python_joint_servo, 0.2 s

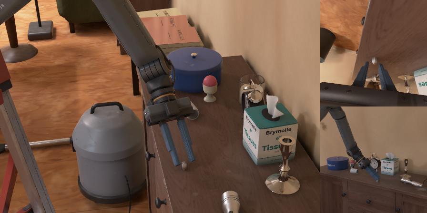R joints -44 44 109 -78 45 142, 609 279 33, 62 -37 -69, 52 85 0, 34. Torso joints 624. Camera 1292 -695 903, -53 68 -51, 80 60 -4
arm.servo_j([-0.767, 0.769, 1.901, -1.359, 0.794, 2.485])
arm.gripper.move(0.034)
torso.move(0.624)

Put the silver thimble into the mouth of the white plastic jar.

arm.servo_j([-0.766, 0.770, 1.900, -1.360, 0.794, 2.485])
arm.gripper.move(0.013)
